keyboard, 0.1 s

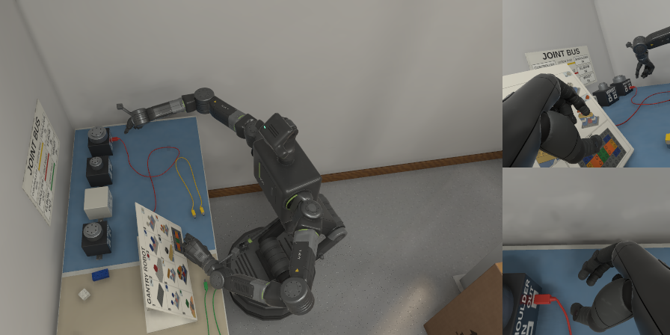R -564 1554 1414, -56 82 -10, 13 20 97, 32, tips 15 23 124, 23 70 125, 6 70 125, -10 40 66, -22 40 60. L -187 1499 781, -36 62 70, 64 71 -29, 18, tips 15 -24 124, 15 -70 125, 6 -43 74, -10 -40 66, -21 -39 60. Base. Camera 1652, 3 79 61, 100 -3 0

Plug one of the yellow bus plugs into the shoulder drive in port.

R> d1 r1 s2 L> a1 r1 i1 l1
